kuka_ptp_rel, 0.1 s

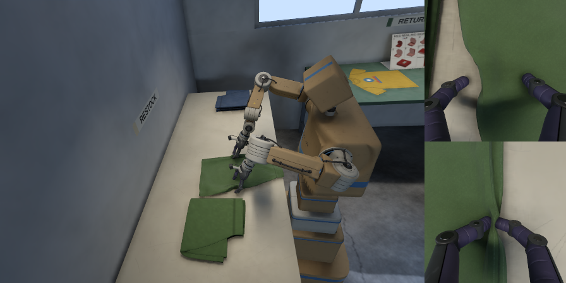R joints 110 14 -126 104 -47 -14 -102, 474 -126 818, 41 13 -91, 18 -98 -6, 0, tips 0 -11 144, 0 6 143. L joints 110 -3 -122 102 -64 -13 -64, 441 94 817, 42 6 -90, 22 -98 4, 75, tips 0 46 146, 0 -45 146. Torso joints 422. Base. Camera 307 896 1790, 21 -75 -63, -98 -18 -11

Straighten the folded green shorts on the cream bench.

R: GRIP(0.0)
L: PTP_REL {A1 -0.08, A2 -0.08, A3 -0.02, A4 -0.14, A5 0.02, A6 -0.01, A7 -0.04}
L: GRIP(57.0)
L: SET_thumb({thumb_x 0.0, thumb_y -7.0, thumb_z 0.0})
L: SET_index({index_x 0.0, index_y 9.0, index_z -1.0})
